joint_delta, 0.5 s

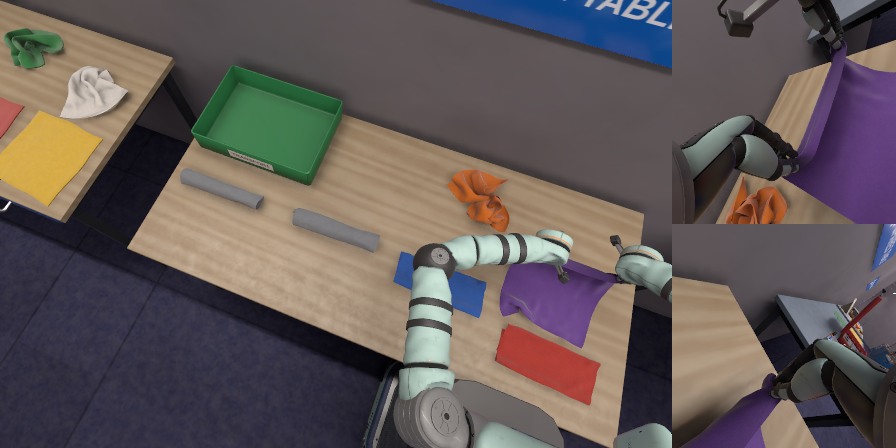R joints 115 35 -132 79 118 -81 154, 589 -222 118, 0 1 -100, 34 -94 -1, 0, tips 10 31 106, 15 39 104, 2 40 106. L joints 82 34 -73 82 75 -65 60, 589 -4 118, 0 0 -100, -86 51 0, 0, tips 13 -31 105, 19 -43 106, 4 -43 105. Torso joints 244. Base. Camera 102 427 1122, 32 13 -94, 37 -93 0

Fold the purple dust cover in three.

R475486505460494506482500t505523491i501492497m501493496 L492485500464492520473500t501480492i497513494m500505497 B500500500
